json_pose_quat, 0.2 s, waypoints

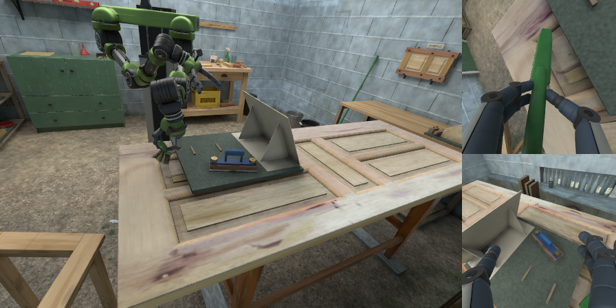R 503 470 1153, 32 75 -57, 92 -39 0, 124, tips 0 -71 146, 12 70 147, -12 70 146. L 719 344 953, -19 -42 -89, 7 89 -44, 16, tips 0 16 144, 12 -16 146, -12 -17 146. Base. Camera 1419 640 1373, -86 -4 -51, -11 99 10
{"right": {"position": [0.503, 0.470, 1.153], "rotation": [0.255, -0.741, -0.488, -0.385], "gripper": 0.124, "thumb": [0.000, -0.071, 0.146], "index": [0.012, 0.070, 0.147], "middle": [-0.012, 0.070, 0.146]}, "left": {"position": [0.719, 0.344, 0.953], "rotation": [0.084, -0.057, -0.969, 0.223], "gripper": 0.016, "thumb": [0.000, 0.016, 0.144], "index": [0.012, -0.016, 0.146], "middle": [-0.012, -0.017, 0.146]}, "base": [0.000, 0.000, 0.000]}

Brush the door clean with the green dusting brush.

{"right": {"index": [0.012, 0.070, 0.146]}, "left": {"position": [0.706, 0.369, 0.971], "rotation": [0.128, -0.153, -0.972, 0.125], "gripper": 0.001, "thumb": [0.000, -0.009, 0.132], "index": [0.012, 0.004, 0.137], "middle": [-0.012, 0.010, 0.133]}}
